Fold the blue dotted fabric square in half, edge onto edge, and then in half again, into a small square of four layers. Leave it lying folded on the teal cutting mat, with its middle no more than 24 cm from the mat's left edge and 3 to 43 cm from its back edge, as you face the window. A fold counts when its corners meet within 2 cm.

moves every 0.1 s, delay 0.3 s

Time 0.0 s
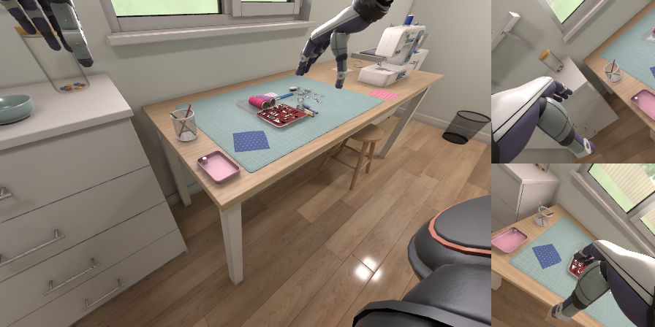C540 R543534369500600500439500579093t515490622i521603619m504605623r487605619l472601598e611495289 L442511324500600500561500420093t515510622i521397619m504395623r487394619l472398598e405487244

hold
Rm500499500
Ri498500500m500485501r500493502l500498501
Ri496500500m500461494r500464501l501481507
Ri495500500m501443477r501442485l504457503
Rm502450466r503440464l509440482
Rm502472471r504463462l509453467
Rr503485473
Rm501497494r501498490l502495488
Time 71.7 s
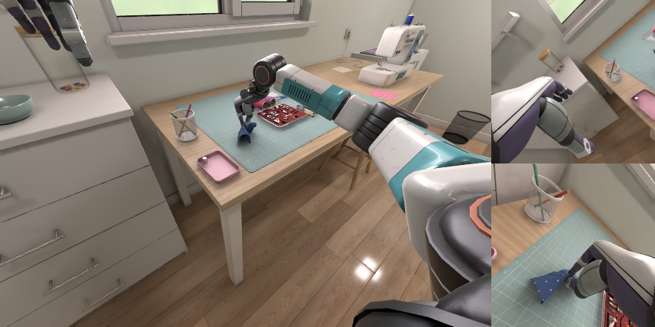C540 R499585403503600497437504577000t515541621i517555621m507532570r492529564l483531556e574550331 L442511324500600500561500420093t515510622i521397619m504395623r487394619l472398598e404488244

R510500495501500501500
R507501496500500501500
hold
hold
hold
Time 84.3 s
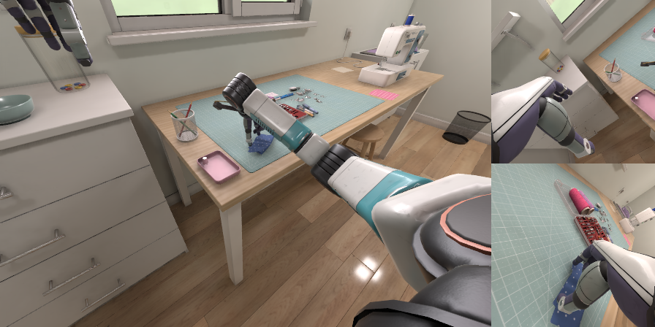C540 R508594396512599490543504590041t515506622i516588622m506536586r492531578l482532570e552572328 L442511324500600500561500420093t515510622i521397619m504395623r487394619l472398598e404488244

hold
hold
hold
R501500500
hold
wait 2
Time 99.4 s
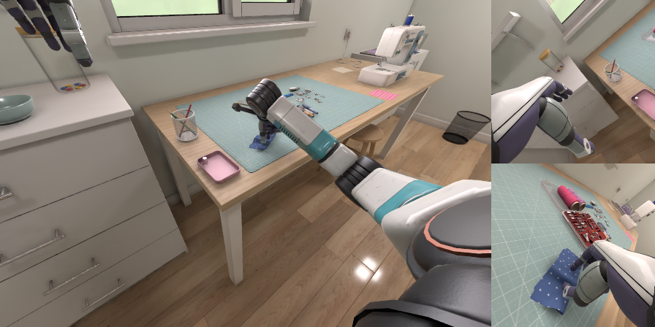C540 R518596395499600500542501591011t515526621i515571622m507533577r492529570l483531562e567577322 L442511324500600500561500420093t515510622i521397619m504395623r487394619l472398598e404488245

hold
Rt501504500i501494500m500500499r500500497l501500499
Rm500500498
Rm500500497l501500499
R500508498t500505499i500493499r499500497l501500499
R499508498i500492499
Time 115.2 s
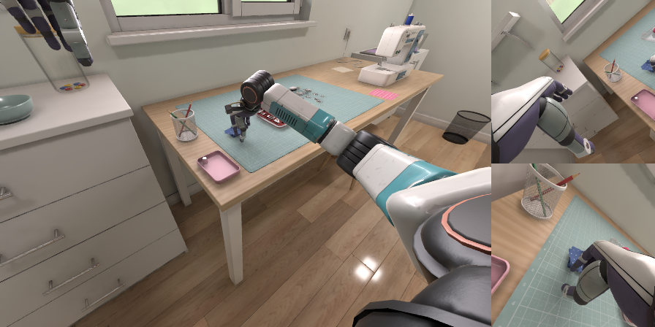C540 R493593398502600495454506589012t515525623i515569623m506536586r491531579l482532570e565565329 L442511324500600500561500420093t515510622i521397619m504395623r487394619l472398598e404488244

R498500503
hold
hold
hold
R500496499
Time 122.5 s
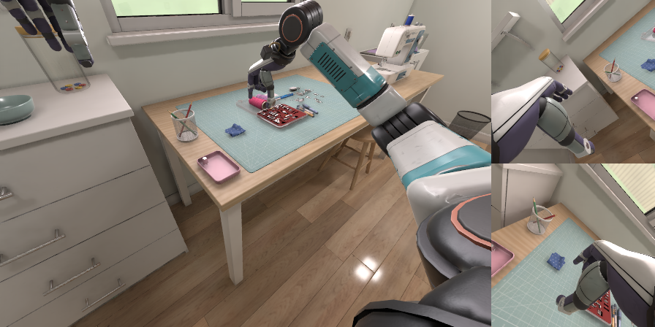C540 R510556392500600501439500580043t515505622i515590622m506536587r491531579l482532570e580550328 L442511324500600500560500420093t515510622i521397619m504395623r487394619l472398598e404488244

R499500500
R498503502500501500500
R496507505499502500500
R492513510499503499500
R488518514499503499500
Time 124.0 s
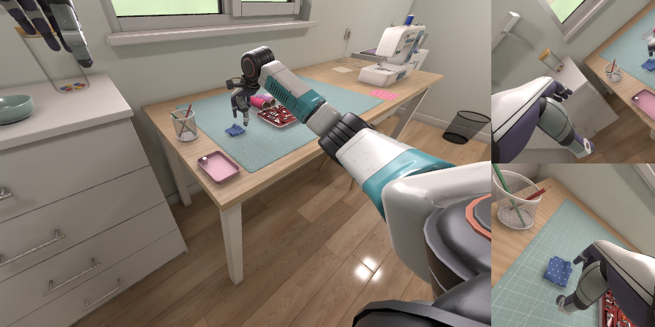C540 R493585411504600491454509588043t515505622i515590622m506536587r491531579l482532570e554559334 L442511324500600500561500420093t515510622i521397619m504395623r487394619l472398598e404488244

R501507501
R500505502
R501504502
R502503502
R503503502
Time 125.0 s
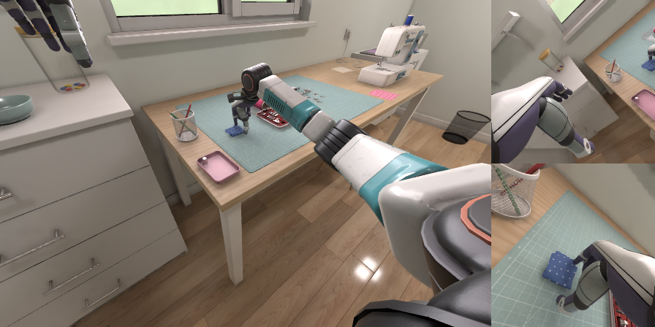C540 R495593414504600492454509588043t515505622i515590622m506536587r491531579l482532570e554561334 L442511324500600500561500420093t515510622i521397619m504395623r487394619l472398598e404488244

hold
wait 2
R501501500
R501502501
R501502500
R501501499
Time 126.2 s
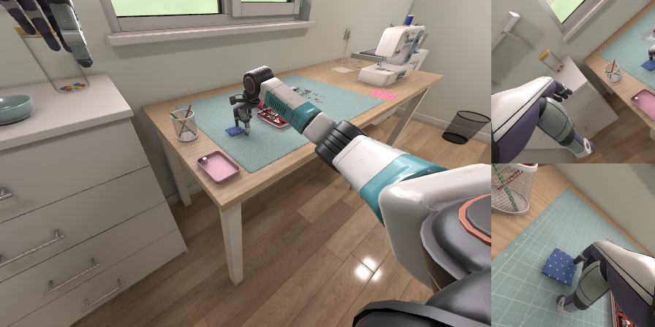C540 R495595414503600492454508589043t515505622i515590622m506536587r491531579l482532570e554562333 L442511324500600500561500420093t515510622i521397619m504395623r487394619l472398598e404488244

R501503499
hold
R501503500
hold
hold
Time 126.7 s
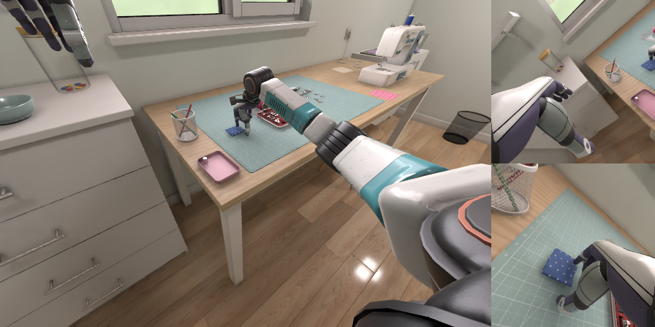C540 R495595415503600493454508589043t515505622i515590622m506536586r491531579l482532570e555562333 L442511324500600500560500420093t515510622i521397619m504395623r487394619l472398598e404488244

R500504499
R500505499
hold
R500506499
Ri500499500
Ri500499500
Ri500498500
Ri500497500
hold
Ri501495501
Ri501494501
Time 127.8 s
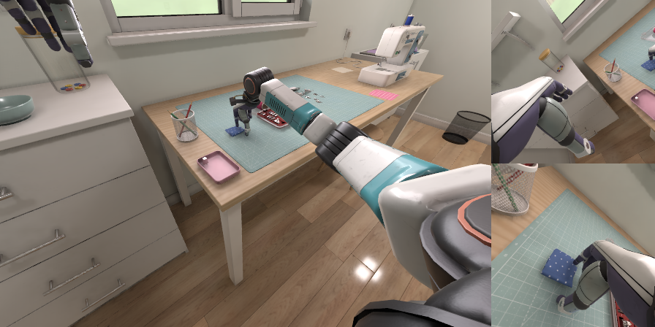C540 R495595415503600494454507589043t515505622i515589622m506536586r491531579l482532570e555562333 L442511324500600500561500420093t515510622i521397619m504395623r487394619l472398598e404488244

R501505499i501493501
R501500499i501492501
R501494498i501491501
R501486499
R500478500i500502500
R503473497i499508499
R506470494501498500500i499509499
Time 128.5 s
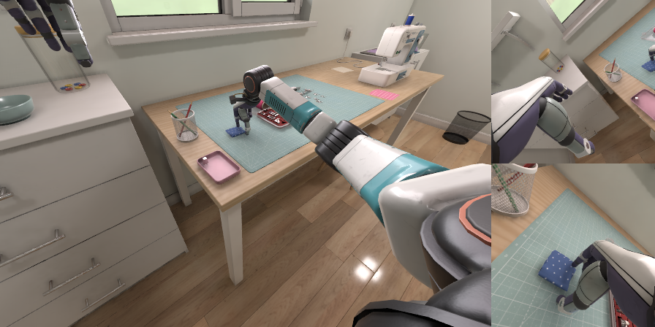C540 R495593414504600492454509589038t515505622i516580623m506536586r491531579l482532570e554561333 L442511324500600500561500420093t515510622i521397619m504395623r487394619l472398598e405488244

R510467488501496500500
R516465481501495501500
R520465478502494502500
R521466477502494502500
R519469479501494501500
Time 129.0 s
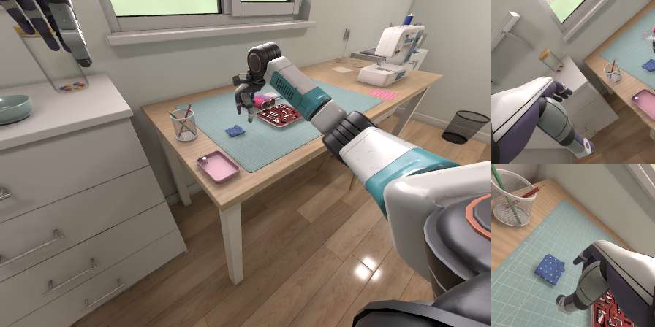C540 R500576409503600494450507586043t515505622i515589622m506536586r491531579l482532570e561556334 L442511324500600500561500421093t515510622i521397619m504395623r487394619l472398598e404488244

R517473482501495501500
R515478485501496501500
R512483488500497500500
R508487492500498500500
R504491495
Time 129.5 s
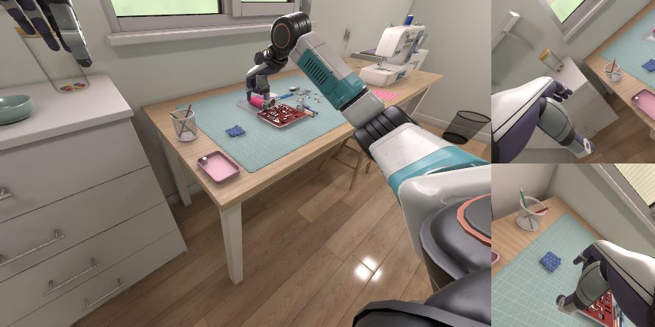C540 R510560399501600498441502581043t515505622i515590622m506536586r491531579l482532570e574552330 L442511324500600500561500420093t515510622i521397619m504395623r487394619l472398598e404488244

R502496498500499500500
hold
hold
hold
hold
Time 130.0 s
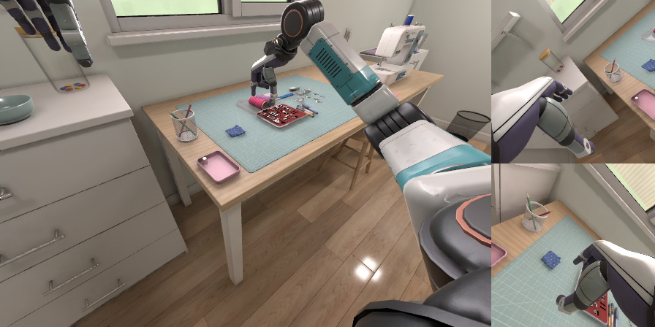C540 R512556397501600499439502580043t515505622i515590622m506536586r491531579l482532570e577550330 L442511324500600500561500420093t515510622i521397619m504395623r487394619l472398598e404488244

hold
hold
R500499499
R500500500
hold
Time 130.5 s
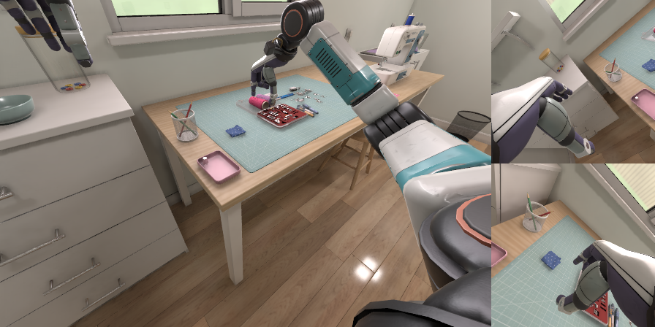C540 R512556397501600499439502580043t515505622i515590622m506536586r491531579l482532570e576550330 L442511324500600500561500420093t515510622i521397619m504395623r487394619l472398598e404488244

hold
hold
hold
hold
hold
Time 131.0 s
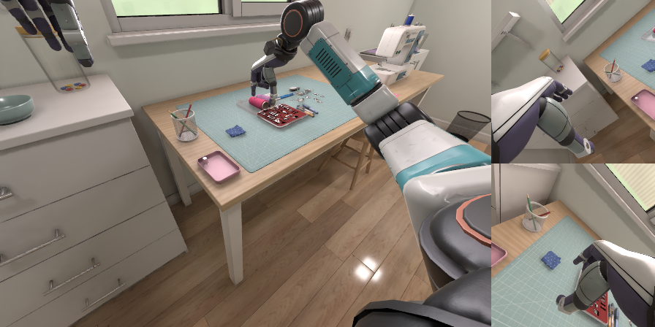C540 R512556397501600499440502580043t515505622i515590622m506536586r491531579l482532570e576550330 L442511324500600500560500420093t515510622i521397619m504395623r487394619l472398598e404488244

hold
hold
hold
hold
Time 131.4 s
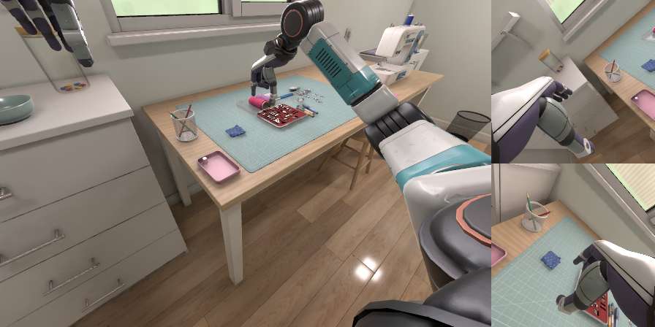C540 R512556397501600499440502580043t515505622i515590622m506536586r491531579l482532570e576550330 L442511324500600500560500420093t515510622i521397619m504395623r487394619l472398598e404488244

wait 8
L500499498
R499499499
R499500500
hold
hold
R500499500
hold
R501500499
R501500499
done
